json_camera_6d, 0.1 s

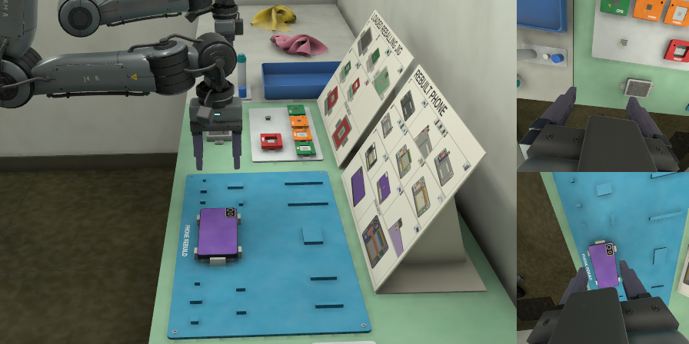R -77 -20 1260, 1 88 47, 100 -3 3, 60. L -82 -288 1750, 3 89 45, -1 45 -89, 94. Base. Camera 706, -1 -88 -47
{"right": {"position": [-0.077, -0.020, 1.260], "rotation": [-0.041, -0.465, 0.884, 0.999, -0.027, 0.032], "gripper": 0.060}, "left": {"position": [-0.082, -0.288, 1.750], "rotation": [0.999, -0.027, -0.020, -0.006, 0.449, -0.893], "gripper": 0.094}, "base": [0.000, 0.000, 0.000]}

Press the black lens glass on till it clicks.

{"done": true}
